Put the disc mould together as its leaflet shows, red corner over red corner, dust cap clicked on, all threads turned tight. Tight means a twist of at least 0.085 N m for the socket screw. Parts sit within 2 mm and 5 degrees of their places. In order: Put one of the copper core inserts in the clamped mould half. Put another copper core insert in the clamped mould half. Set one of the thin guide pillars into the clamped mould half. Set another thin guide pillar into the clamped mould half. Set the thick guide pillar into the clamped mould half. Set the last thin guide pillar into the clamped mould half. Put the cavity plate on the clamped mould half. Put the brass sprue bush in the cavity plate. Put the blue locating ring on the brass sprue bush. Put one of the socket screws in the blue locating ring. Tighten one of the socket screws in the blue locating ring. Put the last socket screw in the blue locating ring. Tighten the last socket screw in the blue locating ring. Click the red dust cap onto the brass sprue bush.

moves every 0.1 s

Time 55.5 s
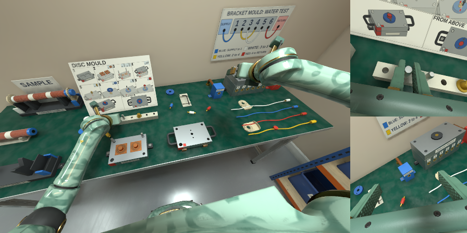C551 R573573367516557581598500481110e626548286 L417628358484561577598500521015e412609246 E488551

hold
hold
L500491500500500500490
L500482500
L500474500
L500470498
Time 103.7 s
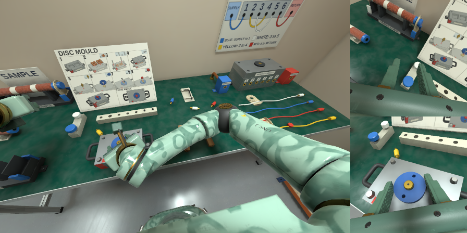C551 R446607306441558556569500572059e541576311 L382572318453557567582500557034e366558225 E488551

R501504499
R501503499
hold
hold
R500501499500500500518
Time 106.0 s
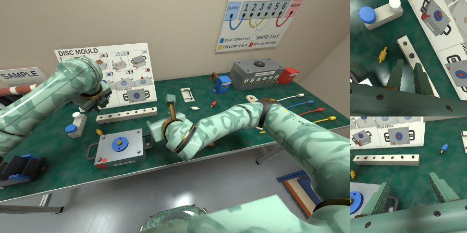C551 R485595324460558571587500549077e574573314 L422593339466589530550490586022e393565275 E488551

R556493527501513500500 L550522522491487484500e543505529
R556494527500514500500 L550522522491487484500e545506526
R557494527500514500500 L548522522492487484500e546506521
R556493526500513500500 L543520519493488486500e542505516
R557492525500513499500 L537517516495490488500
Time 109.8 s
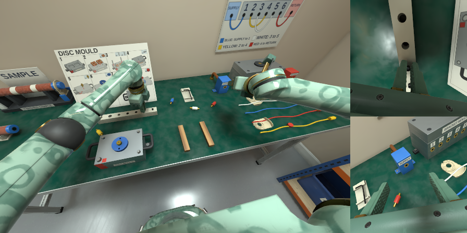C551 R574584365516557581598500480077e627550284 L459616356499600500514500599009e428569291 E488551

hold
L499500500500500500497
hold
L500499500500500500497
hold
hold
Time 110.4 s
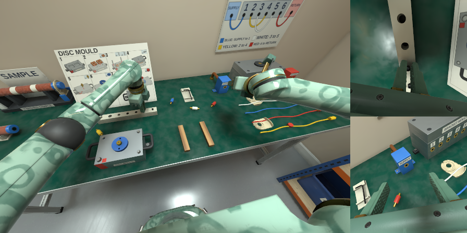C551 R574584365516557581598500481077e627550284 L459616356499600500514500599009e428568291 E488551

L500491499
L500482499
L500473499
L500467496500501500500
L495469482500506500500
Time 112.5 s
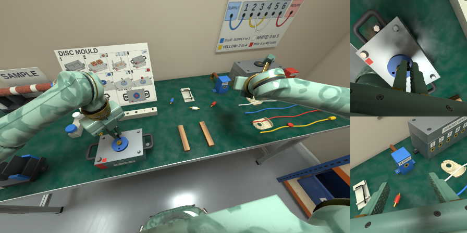C551 R574584365516557581598500481077e627550284 L445602310499600500562501578009e388566270 E488551

L500504499
L500503500
L500503500
L500503499
L500504499
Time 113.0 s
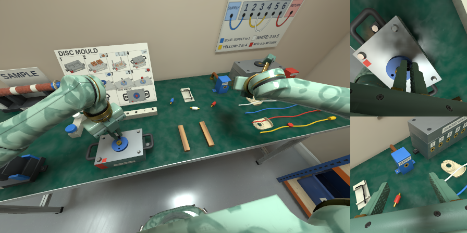C551 R574584365516557581598500481077e627550284 L445604310499600500562501578009e388568269 E488551

L500505499
L500506499
L500504499
L500499499
hold
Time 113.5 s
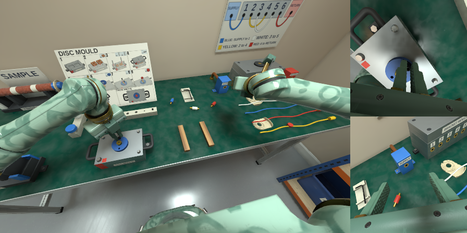C551 R574584365516557581598500480077e627550284 L445605310499600500562501578009e389569269 E488551

hold
hold
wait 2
L500500500500521499500
L501500501500542499500
L502500501500549500500
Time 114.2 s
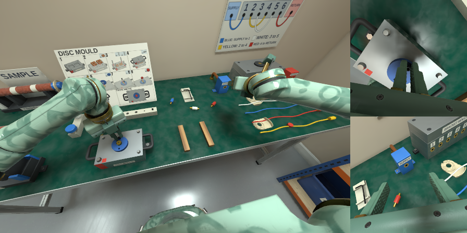C551 R574584365516557581598500481077e627550284 L445605310500600500583500556009e389571268 E488551

L502500500501550500500e502502501
L502500500501550499500e499497501
L502500499500549500500
L502500499500549500500e502502501
L502500499500547499500e501500500
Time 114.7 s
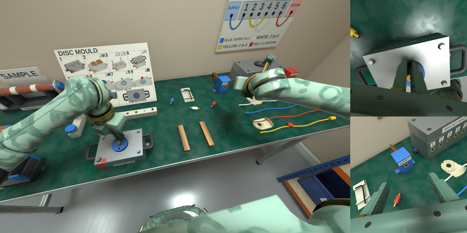C551 R574584365516557580598500481077e627550284 L446605310500600500597500474009e391572269 E488551

L502500499500528500500
L501500499500506500507
L499500500500479500500
L498500500500457500500
L497499500500447500500
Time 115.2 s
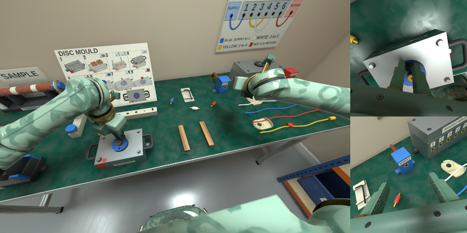C551 R574584365516557581598500480077e627550284 L446606311500600500596500473016e389569270 E488551

L497499500500446500500e493487500
L498499500500446500500
L498499499500446500500
L498499498500447500500
L498499498500453500484
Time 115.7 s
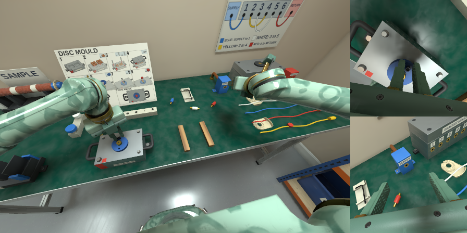C551 R574584365516557581598500481077e627550284 L445606310500600500573500568016e386561270 E488551

L500499499500491500500e500500500
L501499501500533500500
L502499501500551500500
L503499501500554500500
L503500500500555499500e507517499
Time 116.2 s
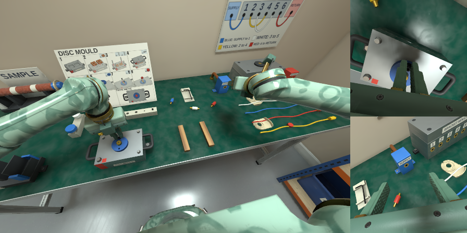C551 R574584365516557581598500481077e627550284 L445605310500600500592501538009e387564270 E488551

L503500499501554499500
L503500499501554499500
L503500498500550500500e507515499
L502500498500530500500
L501500499500507499510
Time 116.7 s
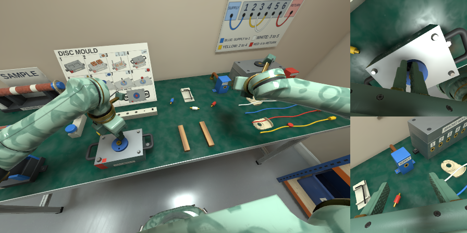C551 R574584365516557580598500481077e627550284 L447605310500600500583500444009e391572269 E488551

L499500500500479499507
L497499500500457500500
L497499500500448500500e493486501
L498499500500446500500
L498499499499446500500
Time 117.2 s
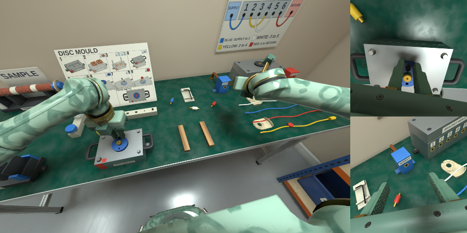C551 R574584365516557581598500481077e627550284 L446605311500600500599500513018e388566270 E488551

L497499499500446500500
L497499499500447500500e495488499
L498499498500455500484
L500500499500491500500
L502500500500532500500
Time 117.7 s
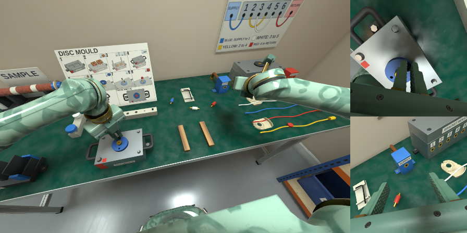C551 R574584365516557581598500480077e627550284 L445606310500600500564500577009e385560270 E488551

L502500501500551500500
L503500500500555500500e507517500
L503500500500555500500
L503500499500555500500
L503500498500553499500
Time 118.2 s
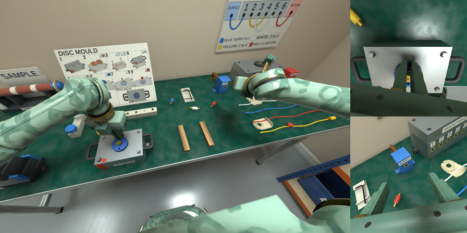C551 R574584365516557581598500481077e627550284 L446605311500600500599500487009e389567270 E488551

L502500498500550499500e507517498
L501500498500531500500
L500500499500507500510
L499500499500479500508
L498500500500456500500
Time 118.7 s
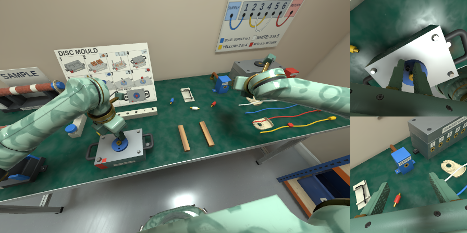C551 R574584365516557581598500481077e627550284 L446606310500600500589500455019e390570270 E488551

L497499500500447500500e493487500
L497499500500446500500
L498499499500446500500
L498499499500446500500
L498499498500446500500
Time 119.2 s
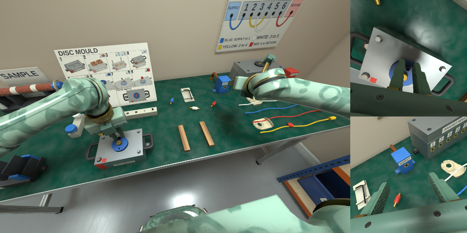C551 R574584365516557581598500480077e627550284 L445606310500600500586500551017e386562270 E488551

L498499498500449500500e495489499
L499499499500470500500
L499500499500489500500
hold
hold
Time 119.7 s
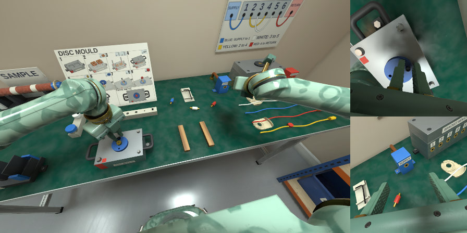C551 R574584365516557581598500481077e627550284 L444606310500600500551500586017e385559269 E488551

L501499501500523500484
L502499501500546500500
L503500501500554500500
L503500500500555500500e507516500
L503500500500555500500
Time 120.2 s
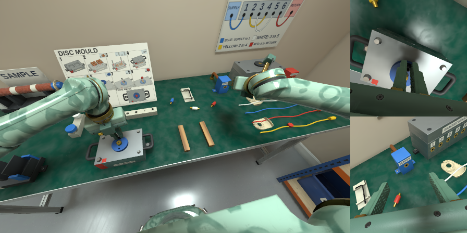C551 R574584365516557581598500481077e627549284 L445606311500600500596500527009e387564270 E488551

L503500499500553499500
L503500498500553499500e507517498
L503500498500551500500
L502500498500531500500
L500500499500507499510
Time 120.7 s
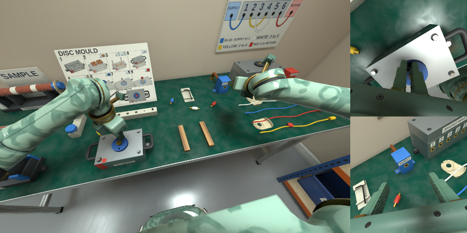C551 R574584365516557581598500481077e627550284 L447606311499600500583500444009e390571270 E488551

L499500499500479499507
L498500500500456500500
L497499501500447500500e494486501
L497499500500446500500
L497499499500446500500
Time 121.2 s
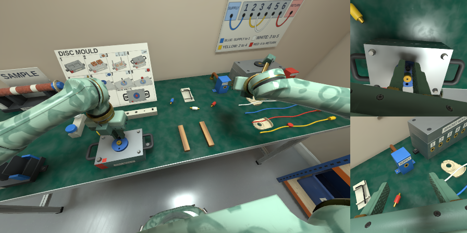C551 R574584365516557581598500481077e627550284 L445606311500600500599500514016e387566270 E488551

L498499499500447500500
L498499498500446500500e495488500
L498499498500454500484
L500499499500492500500
L501499501500532500500
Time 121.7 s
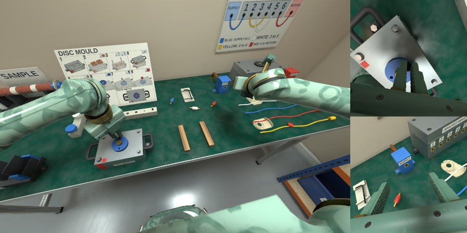C551 R574584365516557581598500481077e627550284 L445606310500600500564500577009e385560269 E488551

L502499501500551500500
L503499501500555500500e507516500
L503499500500554500500
L503499499500553500500
L503499499500554499500
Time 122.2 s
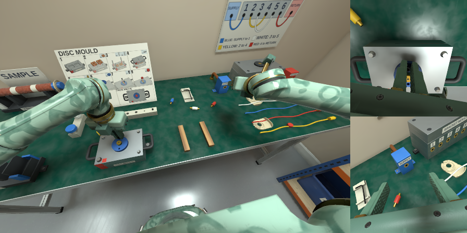C551 R574584365516557581598500480077e627550284 L446606311500600500600500497009e389567270 E488551

L503499498500550499500e507516498
L502499498500531500500
L500499499500506500510
L499499500500479500508
L498499500500457500500
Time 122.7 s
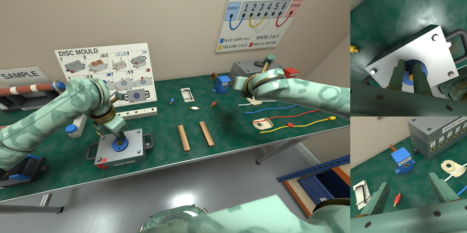C551 R574585365516557581598500480077e627550284 L446606311500600500589500454017e390570270 E488551

L497500500500447500500e492487500
L497500500500445500500
L497499499500445500500
L498499499500446500500
L498499498500447500500e495489499
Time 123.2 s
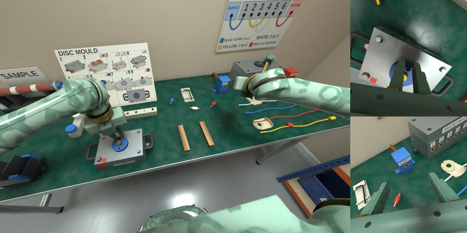C551 R574584365516557581598500481077e627550284 L445606311500600500590500543017e386562270 E488551

L498499498500453500484
L500499499500492500500
L501499501500533500500
L502499501500551500500
L503500501500554500500e506516500
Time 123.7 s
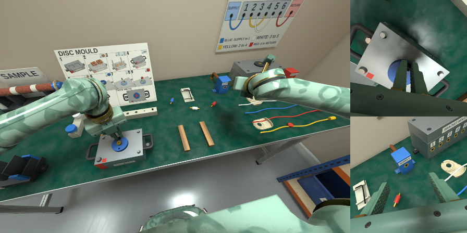C551 R574584365516557580598500480077e627550284 L445606310500600500583500556009e386562270 E488551

L503500500500555500500
L503500499501553499500
L503500499501554499500
L503500498500550500500e508516499
L502500498500531500500
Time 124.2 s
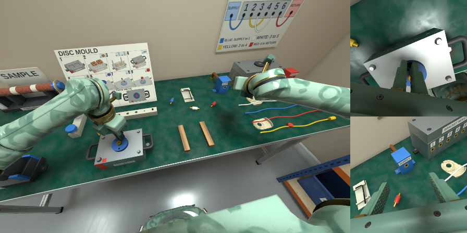C551 R574584365516557581598500481077e627550284 L446606310499600500587500450009e390570270 E488551

L501500499500507499510
L499500500500479499507
L498500500500456500500
L497499500500447500500
L497499500500446500500e494486501
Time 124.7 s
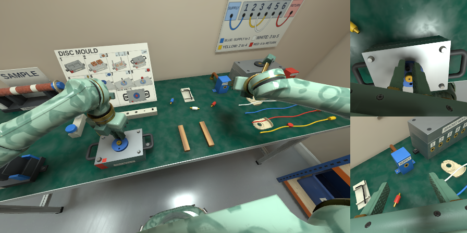C551 R574584365516557581598500480077e627550284 L446606311500600500598500483016e388567270 E488551

L497499500500446500500
L498499499500447500500
L498499498500446500500
L498499498499451500500e496489500
L499499498499468500500
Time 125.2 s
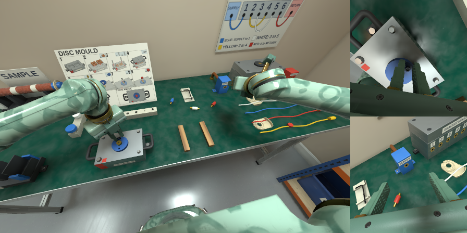C551 R574584365516557581598500481077e627550284 L445606310500600500560500580016e385559270 E488551

L500499499500489500500
hold
hold
L500500500500523500484
L501500501500546500500
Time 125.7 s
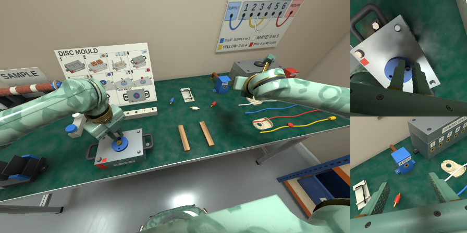C551 R574584365516557581598500481077e627550284 L445606310500600500555500583016e385560270 E488551

L502500501500554500500
L503500501500554500500e506516500
L503500500500554499500
L503500499501554499500
L503500499501553500500e507516499
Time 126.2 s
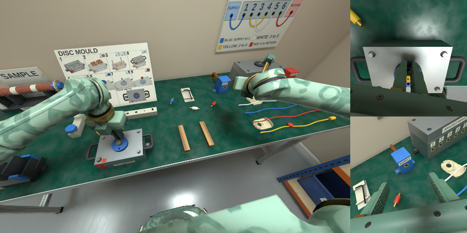C551 R574584365516557581598500481077e627550284 L446606311500600500599500486009e388567270 E488551

L502500498500549500500
L502500498500531500500
L500500499500507499510
L499500500500479499507
L498500500500456500500e495490500
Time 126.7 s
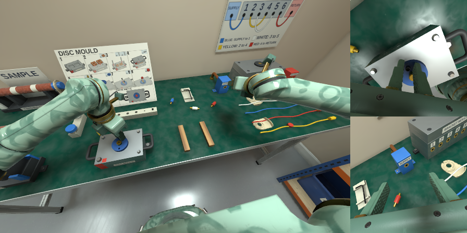C551 R574584365516557581598500481077e627550284 L447606311500600500585500448018e389570269 E488551

L498499500500447500500
L497499500500446500500
L497499499500446500500
L498499499499446500500
L498499498499447500500e495488500
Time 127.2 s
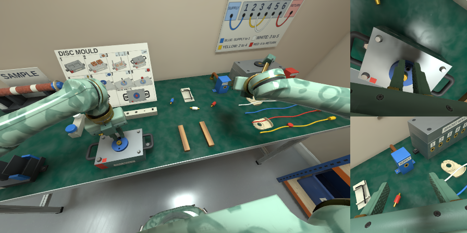C551 R574584365516557581598500480077e627550284 L445606310500600500586500552016e386562270 E488551

L498499498500454500484
L500499499500492500500
L501499501500532500500
L502499501500551500500
L502499501501554500500e506516500
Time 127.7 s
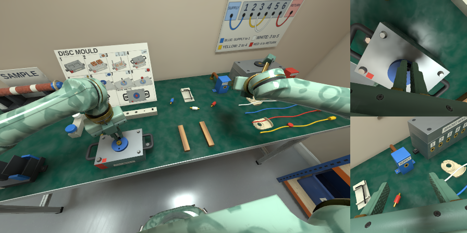C551 R574584365516557581598500481077e627550284 L445606310500600499588500547009e386562270 E488551

L503499500501554500500
L503499500500554500500
L503500499500554499500
L503500498500550499500e507517498
L502500499500531499500
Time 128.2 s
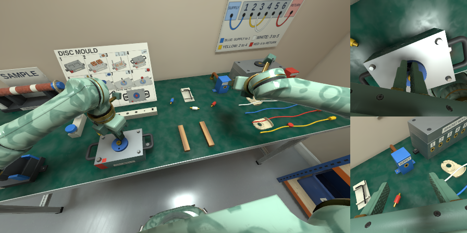C551 R574584365516557581598500481077e627549284 L446606310500600500587500451009e390570270 E488551

L501500499500508500510
L499500500500479500508
L498500500500456500500
L497499500500447500500
L497499500500446500500e494487499
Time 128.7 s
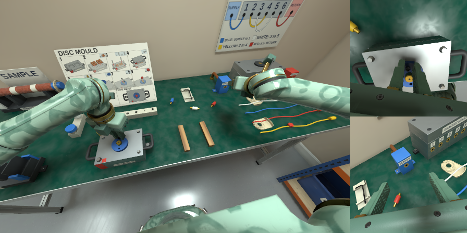C551 R574584365516557581598500480077e627549284 L446606310500600500599500483017e388566270 E488551

L498499499500447500500
L498499498500447500500
L497499498500446500500
L498499499500453500484
L500499500500492500500e500501500
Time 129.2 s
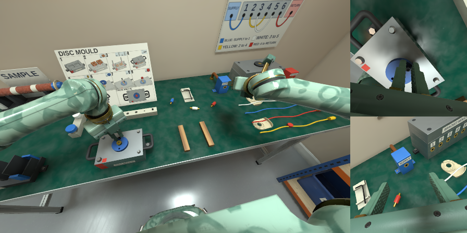C551 R574585365516557581598500481077e627550284 L445606310500600500561500579009e385559270 E488551

L502499500500533500500
L502499501500551500500
L503499500500554500500
L503499500500554500500e507516500
L503499499500554499500
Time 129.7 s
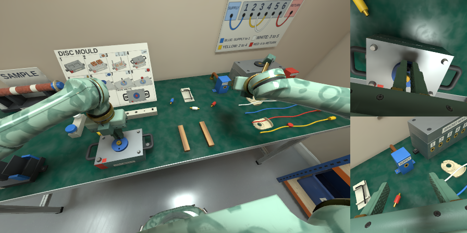C551 R574584365516557581598500481077e627550284 L446606311499600499600501508009e388565270 E488551

L503499498501554499500
L503500498501550499500
L502500498500531500500
L500500499499507500510
L499500499500479500507e498497500
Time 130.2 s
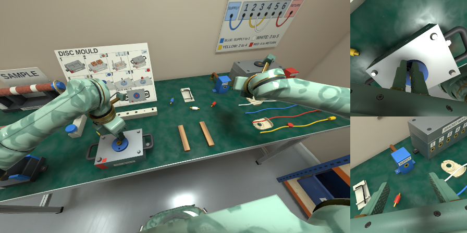C551 R574584365516557581598500481077e627550284 L447606311500600500583500444019e390570270 E488551

L498499500500457500500
L497499501500448500500
L497499500500446500500
L497499499500445500500e494488500
L498499498500445500500
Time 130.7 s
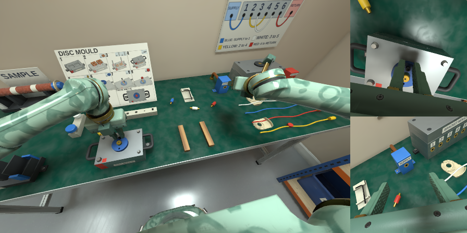C551 R574584365516557581598500481077e627550284 L445606311500600500594500534016e387563270 E488551

L498500498500447500500
L498499498500450500500
L499499498500468500500
hold
hold
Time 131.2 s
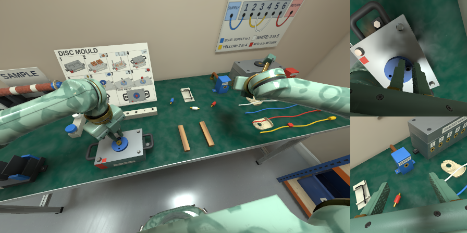C551 R574584365516557581598500480077e627550284 L445606310500600500551500586016e385558270 E488551

hold
L501500501500523500484
L502500501500546500500
L502500501500554500500e506516500
L503500501500553500500
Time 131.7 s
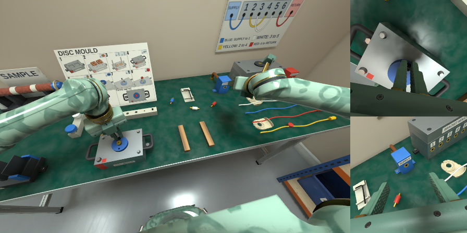C551 R574584365516557580598500481077e627549284 L445606310500600500589500546009e386562270 E488551

L503500500500553499500
L503500499500553499500
L503500499500554500500e507517498
L503500498501551500500
L502500499501531499500
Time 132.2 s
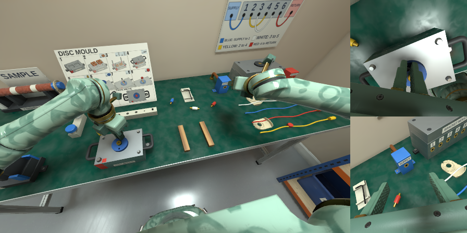C551 R574584365516557581598500480077e627550284 L446606311499600500587500451009e390570270 E488551

L501500499500507499510
L499500500499479500508
L498500500500457500500
L497499500500448500500e493488500
L497499500500446500500
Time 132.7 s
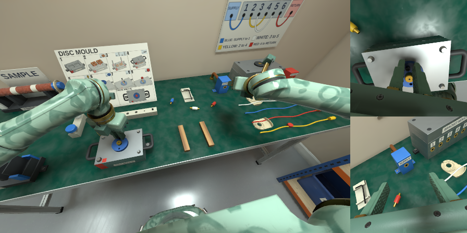C551 R574584365516557581598500481077e627550284 L446606311500600500600500493017e388566270 E488551

L497499500500446500500
L498499499500446500500
L498499497500447500500
L498499498500454500484e496491499
L500499500500492500500
